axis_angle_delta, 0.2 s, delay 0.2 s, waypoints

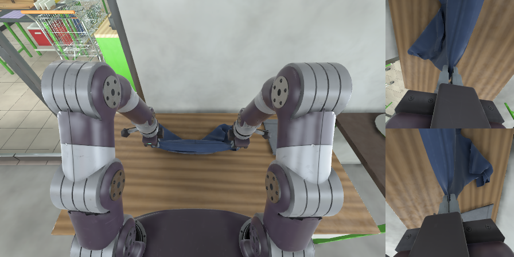R 429 -184 415, 18 0 -98, 98 0 18, 6. L 435 159 421, 19 0 -98, -98 0 -19, 11. Base. Head 0 52. Camera 18 0 1048, 62 0 -79, 0 -100 0

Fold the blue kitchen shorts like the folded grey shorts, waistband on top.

right position: 3.1 0.0 7.9; rotation: 0.00 -1.00 0.00 3.9; gripper: 0.5
left position: 2.8 -0.1 8.0; rotation: 0.00 -1.00 0.00 3.9; gripper: 0.6
base: 0.1 -0.1 0.0
head: -0.6 0.0
